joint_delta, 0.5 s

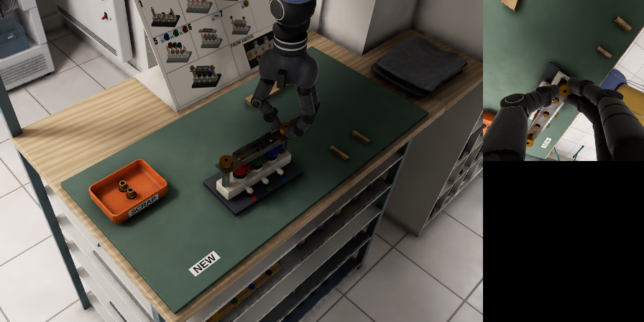R joints 121 26 -119 109 -69 23 -31, 708 -96 126, -5 -2 -100, -93 -35 5, 12, tips 0 -18 175, 15 16 177, -15 16 177. Torso joints 605. Base. Camera 297 534 785, 44 -54 -72, -75 -66 4

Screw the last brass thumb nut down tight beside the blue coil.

R472527540501478487919488t500516493i500488495m500487495 B500500500
